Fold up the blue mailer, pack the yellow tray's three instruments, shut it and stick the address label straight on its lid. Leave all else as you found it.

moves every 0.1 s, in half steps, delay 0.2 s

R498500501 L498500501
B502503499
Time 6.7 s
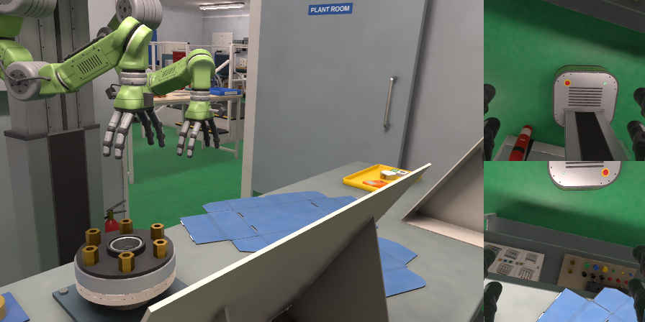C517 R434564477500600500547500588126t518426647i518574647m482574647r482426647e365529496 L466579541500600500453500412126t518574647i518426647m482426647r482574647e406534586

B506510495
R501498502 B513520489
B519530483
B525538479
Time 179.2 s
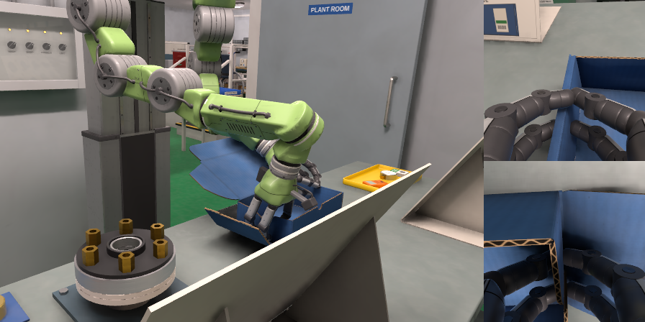C517 R513599440480597517435500424000t518492643i518504642m482507643r482495643e460528468 L547588484576555465450514414000t518511643i518501637m482490645r482512644e471556577

Lt500502501i500490506m500504498r500497499
Lt500506503i500484508m500498501r500503501
Lt500505501m500499500
Lt500498499i500491505m500507497r500494498
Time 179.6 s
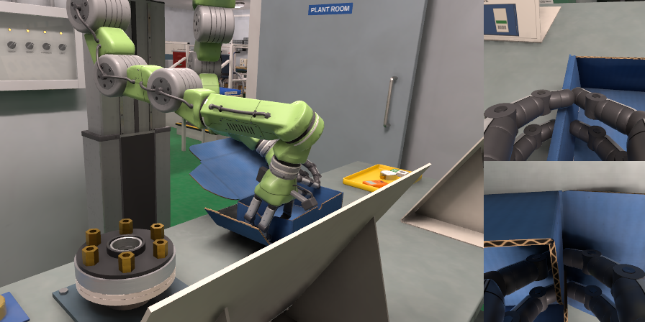C517 R513599440480597517435500424000t518492643i518504642m482507643r482495643e460528468 L547587484576555465450514414000t518513644i518501638m482489645r482513645e471556578

Lt500486493i500504498m500522489r500479490
Lt500477488i500515490m500532480r500469481
Lt500481490i500514491r500470482
Lt500489494i500506497m500522488r500479489
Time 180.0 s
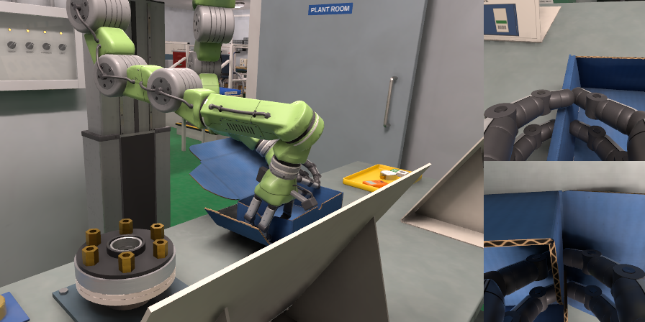C517 R513599440480597517435500424000t518492643i518504642m482507643r482495643e460528468 L547587484576555465450514414000t518511643i518501638m482490645r482512644e471556577

Lt500496499i500497503m500512495r500490496
Lt500503501i500488506m500503499r500499500
Lt500506502i500484508m500498501r500505502
Lr500504501
Lt500497499i500491505m500507497r500495498
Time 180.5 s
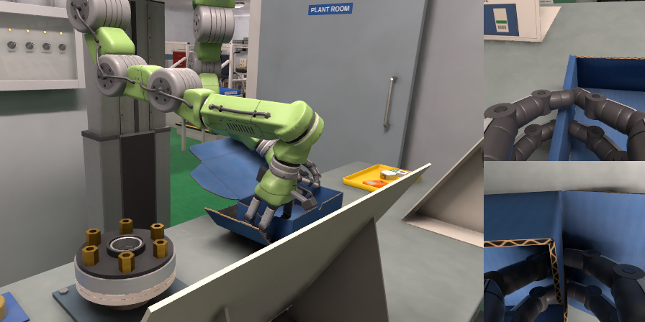C517 R513599440480597517435500424000t518492643i518504642m482507643r482495643e460528468 L547587484576555465450514414000t518513644i518501637m482489645r482511644e471556578

Lt500485494i500504499m500521489r500480491
Lt500477488i500515491m500532480r500470482
Lt500483491i500512493m500528483r500475485
Lt500491495i500504499m500519490r500484492
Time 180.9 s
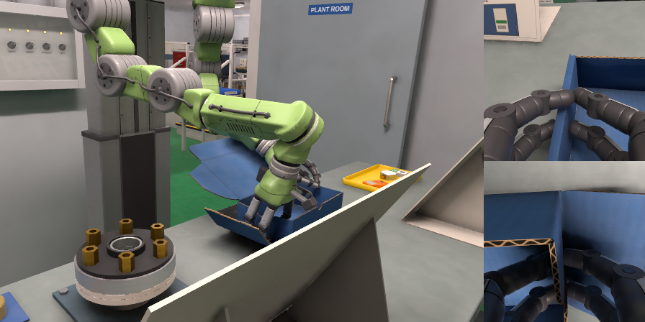C517 R513599440480597517435500424000t518492643i518504642m482507643r482495643e460528468 L547587484576555465450514414000t518512644i518501637m482489645r482511644e471556578

Lt500498499i500495504m500509496r500493497
Lt500505502i500486507m500499500r500503501
Lt500505502i500484508m500498501r500504502
hold
Lt500493497i500495503m500512495r500491496
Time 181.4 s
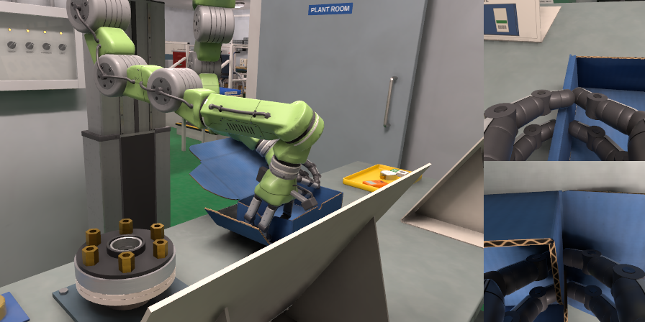C517 R513599440480597517435500424000t518492643i518504642m482507643r482495643e460528468 L547587484576555465450514414000t518514645i518501638m482488645r482512644e471556578

Lt500482491i500508496m500525486r500476487
Lt500478488i500515491m500532480r500471482
Lt500484492i500511494m500527484r500476486
Lt500491496i500503500m500518491r500485493
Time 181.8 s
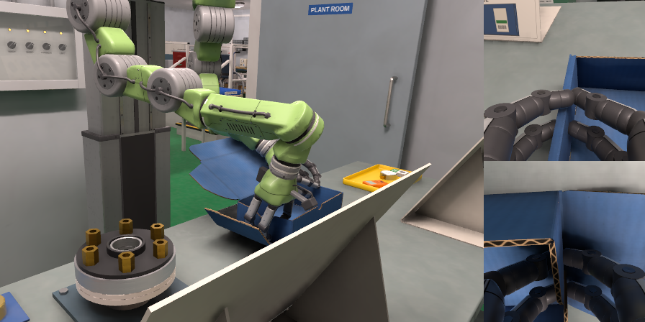C517 R513599440480597517435500424000t518492643i518504642m482507643r482495643e460528468 L547588484576555465450514414000t518511643i518501637m482490644r482510643e471556578

Lt500498499i500494504m500508496r500494498
Lt500505502i500485508m500499500r500504502
L500514504t500505502i500484508m500498501r500504502
hold
Lt501494498i500495504m500510496r500492497
Lt501483492i500507497m500524487r500477488
